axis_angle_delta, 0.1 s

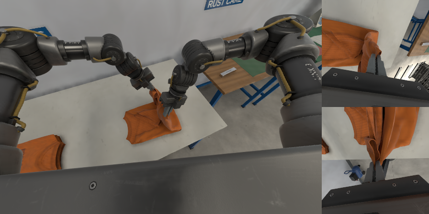R 381 -56 246, -24 31 -92, 28 -88 -38, 5. L 555 9 245, 14 -43 -89, 27 -85 45, 3. Base. Head -5 58. Camera 119 -6 733, 53 -5 -85, -9 -100 0

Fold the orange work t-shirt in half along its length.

right position: -0.2 -0.8 0.0; rotation: 0.00 0.01 -1.00 1.0; gripper: 0.2
left position: -0.1 -1.1 0.0; rotation: 0.00 0.01 -1.00 1.5; gripper: 0.2
base: 0.0 0.0 1.3
